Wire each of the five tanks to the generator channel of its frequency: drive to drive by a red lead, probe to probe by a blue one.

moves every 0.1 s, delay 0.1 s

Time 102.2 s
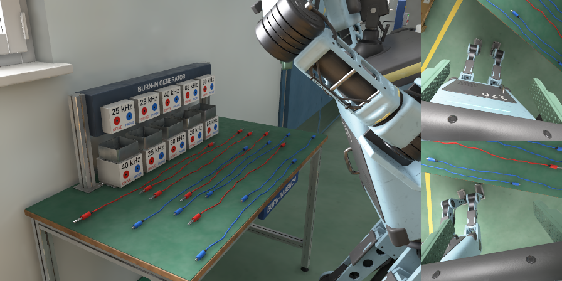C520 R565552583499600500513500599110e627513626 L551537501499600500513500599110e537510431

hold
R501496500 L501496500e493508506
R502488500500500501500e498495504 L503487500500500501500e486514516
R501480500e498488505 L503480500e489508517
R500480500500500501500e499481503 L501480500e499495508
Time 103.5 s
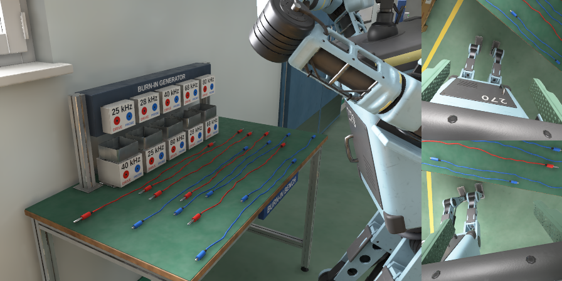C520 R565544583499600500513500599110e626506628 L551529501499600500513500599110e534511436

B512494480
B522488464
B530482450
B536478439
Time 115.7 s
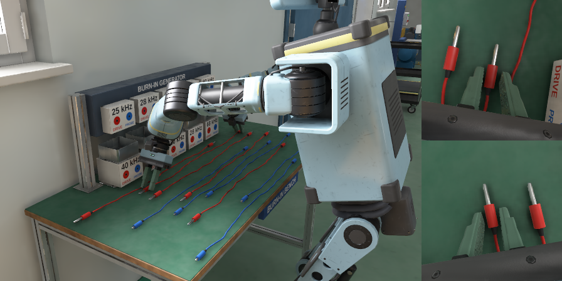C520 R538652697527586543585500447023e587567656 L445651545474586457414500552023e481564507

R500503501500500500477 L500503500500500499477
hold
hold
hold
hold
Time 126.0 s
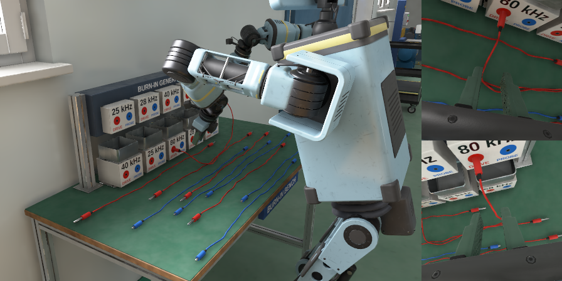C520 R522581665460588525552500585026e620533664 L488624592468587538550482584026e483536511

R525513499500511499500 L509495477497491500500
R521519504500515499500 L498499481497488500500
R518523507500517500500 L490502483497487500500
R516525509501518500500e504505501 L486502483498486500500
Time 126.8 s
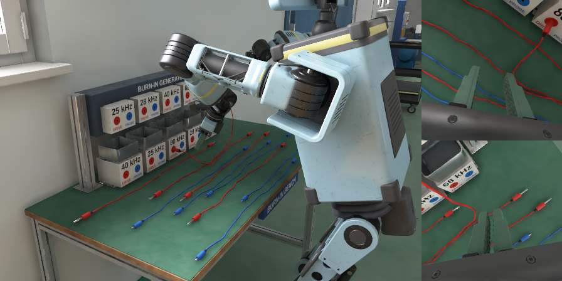C520 R542598669476588541585499552007e629539664 L487623573458589517517489598034e481533506

R517527508501519500500 L487504483498486500500
R517526508501519500500 L487503483498486500500
R517526507501519500500 L486503483498485501500
R518526507501519500500 L486503484498485501500e499500497
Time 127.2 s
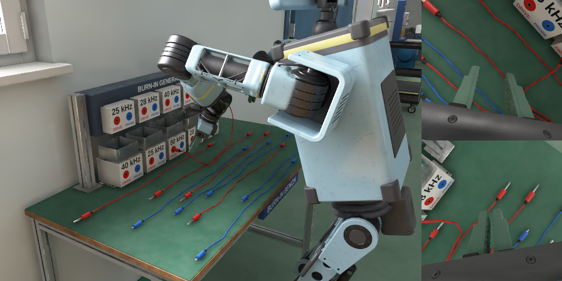C520 R548608672487588546596499529007e628542665 L482624567455589507498491600034e481534505

R518526507501519501500 L486503484499485500500e499499496
R518525507500519501500 L486502484499486500500
R516525507500519500500 L486503483498485500500
R513524507501518500500 L486503482498485500500
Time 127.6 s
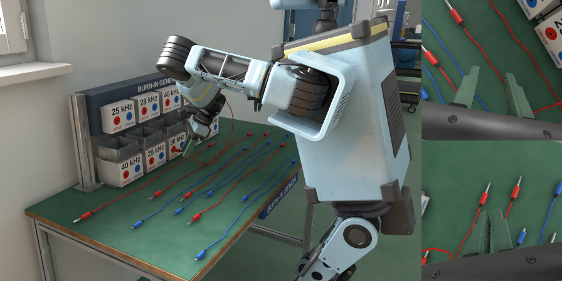C520 R556619675500587549600499501007e626546665 L476625560455589495476493597034e480534503

R508522507501516500500 L485504482498484501500
R501518508500514500500 L484506482498483501500
R493513509500513500500 L483508482498483500500
R486511510501511500500e475501499 L482510481498482500500
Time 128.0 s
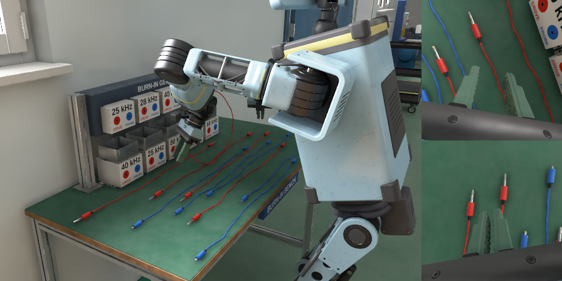C520 R560629678513587548597499476007e622550665 L470627552457588482453496588034e479536500

R483509511501509500500 L481510481498481500500e496514493
R482508511500509500500 L482510481498481500500e494520490
R483510510500509501500 L483512482498482500500e495519492
R485513509500508501500 L485515483498484501500e498516497
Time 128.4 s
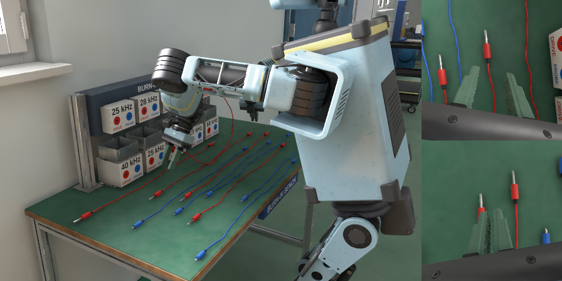C520 R552634684521587545591499459007e608552664 L461632543466588466428499569034e476545496

R488514508501508500527 L488515488498486501500
R492518505501507500500 L492518491498489500500
R496518502500504500500 L496518495499493500500
R498512501500502500500 L499512498500496500500
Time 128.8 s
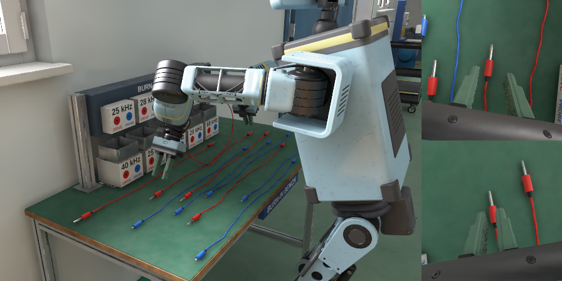C520 R548640686525586544587500450021e601555663 L457638538473587458417500555034e476550497

R500507500500502500500 L500507500
hold
R500501500 L500501500
hold
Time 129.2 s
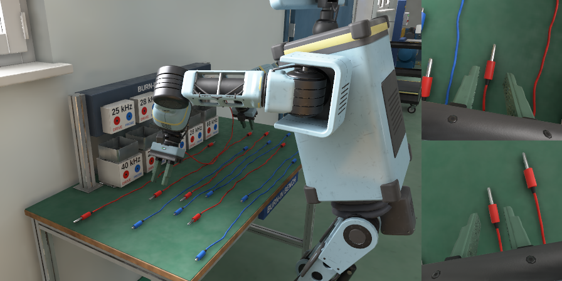C520 R547643686527586543585500447034e599557662 L456642537474587457415500552034e476552498

hold
R501504501500500500489 L499503498500500501489
R501508501 L498508496
R501512502 L498513495
R501514502 L497514495
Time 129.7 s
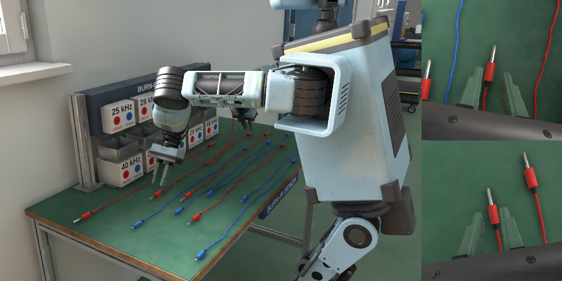C520 R548645687527586543585500448023e599558662 L456644536473586457415500552023e476553497

R502514501 L498514496
R501513501 L499513499e500513499
R500510501 L500510501e500514498
R500507500 L500507500e500511497
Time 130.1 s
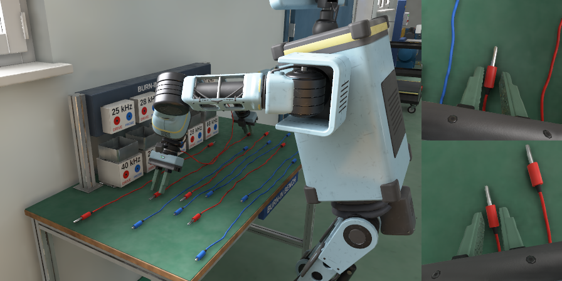C520 R548651687527586543585500448023e598562661 L455650535473586457415500552023e476559497

R499502500 L500502500500499500500
hold
L500501500
hold
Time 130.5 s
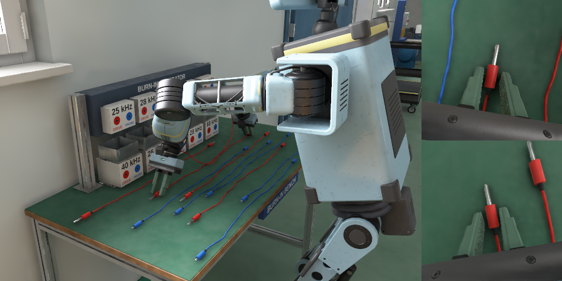C520 R548652687527586543585500447022e597562661 L455651535474586457414500551023e477560496

R500502500500500500478 L500501500500501500477
hold
hold
hold
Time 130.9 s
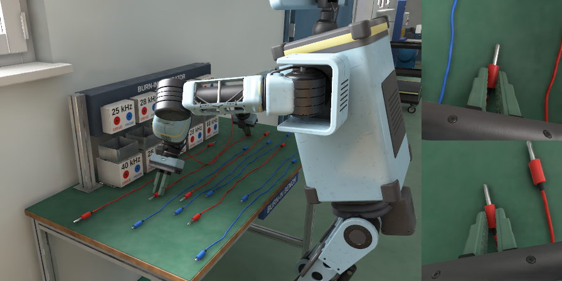C520 R548652687527586543585500447012e597562661 L455651535473586457415500552012e477560496

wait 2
R502499499 L501498499
R504494497 L503494498
R507486495500498500500 L507487496500502500500
R511480492500496500500 L512483493500503500500
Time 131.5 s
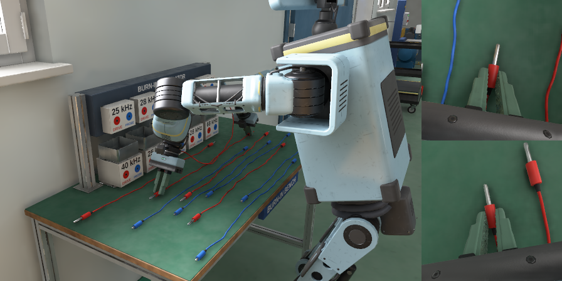C520 R550649686526586544586500449012e600560662 L457648534473586458415500553012e476558495

R518477488499494500500 L519480489500506499500
R525477484499492500500 L525478485500508499500
R531478479500489500500e540483506 L532477481500511500500
R536479476500487499500 L537478478499513500500
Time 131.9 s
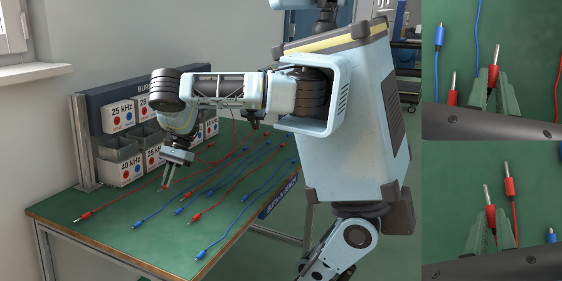C520 R558641681521587545590500457012e610555664 L465641530469587461421500561012e474552489

R535477475500485500500 L537475479499515500500
R532477477500485500500 L535471482500515499500
R525474479500486499500 L530463486500514499500
R517471481500487499500 L523458491499513499500e503470488
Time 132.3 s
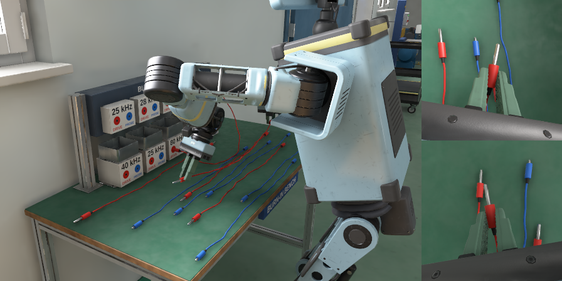C520 R572631671510586549598501478012e630551665 L481629521461587469436499577012e474544480

R505474481499486499500 L514459499499513500500
R494480479499486500500 L506463507499513500500
R481489473500486500500 L498472515499514500500
R470497468500485500500e462493505 L491480522500515500500
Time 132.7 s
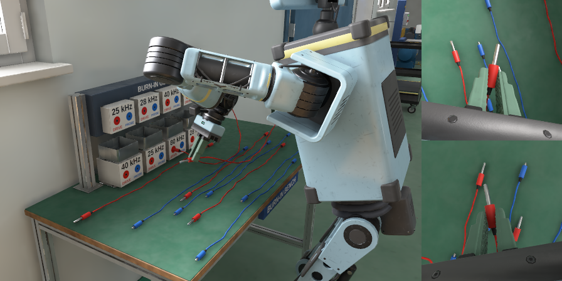C520 R573620661500587550600500499012e640549664 L486612522456587477453500588012e475532476

R462503465500485499500e448492506 L486488527500515499500
R457505464500485500500e441493502 L483490530500515499500
R457507463499484500500e442499497 L483491530500516500500
R457506462499484500500e445500494 L483490530501516501500
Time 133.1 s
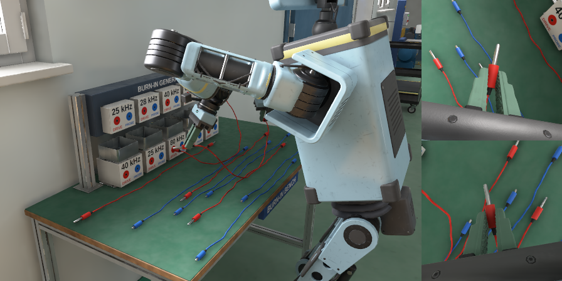C520 R554622644488586549597499525012e614546665 L479605535452587488478501597012e477527478

R457508462499484500500e445503490 L484492530501515500500
R456507463500484500500e448503487 L483491530501516500500
R457508466500484500500e454504485 L484491530500516500500
R458509473499484501500e463504485 L485489530500516500500
